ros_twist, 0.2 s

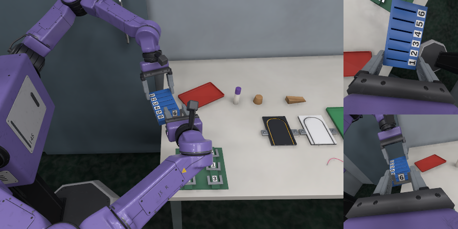R 569 -37 197, -11 96 -26, 99 10 -6, 47. L 532 119 143, 7 -40 -91, -98 -18 0, 82. Camera 511 -571 746, 6 69 -72, 99 -13 -4

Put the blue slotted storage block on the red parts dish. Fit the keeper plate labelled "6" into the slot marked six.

right_twist: {linear: {x: -0.015, y: 0.067, z: -0.010}, angular: {x: 0.66, y: -0.08, z: 0.18}}
right_gripper: {position: 0.037}
left_twist: {linear: {x: 0.000, y: 0.000, z: 0.000}, angular: {x: 0.00, y: 0.00, z: 0.00}}
left_gripper: {position: 0.072}
